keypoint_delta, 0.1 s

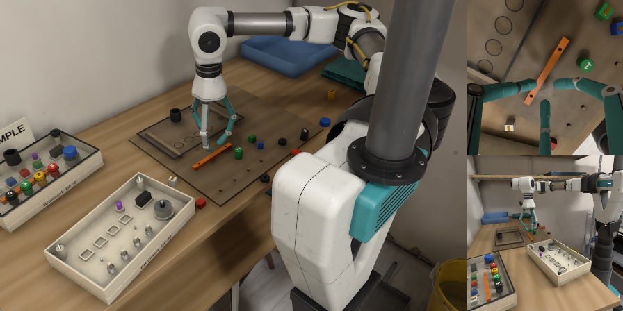R -55 640 823, 0 100 -1, 73 0 -68, 28, tips 0 -20 199, 18 10 200, -18 10 200. Base. Camera 711, 0 64 77, 100 0 0

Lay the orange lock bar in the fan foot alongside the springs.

R504513509504500499497501505t500500500i499500500m500500500 B500500500
